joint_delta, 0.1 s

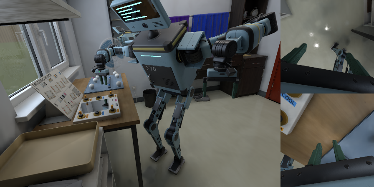R joints 118 100 -94 137 -94 86 18, 306 -425 98, 0 -1 -100, 33 -94 1, 30. L joints 82 125 -55 141 -75 76 -135, 237 460 172, -1 0 -100, 41 -91 -1, 110. Torso joints 362. Base. Camera 927 646 474, -64 -66 -39, -69 72 -9

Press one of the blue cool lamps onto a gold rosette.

R511599490505496503406500 L501501502500502502500500 T499
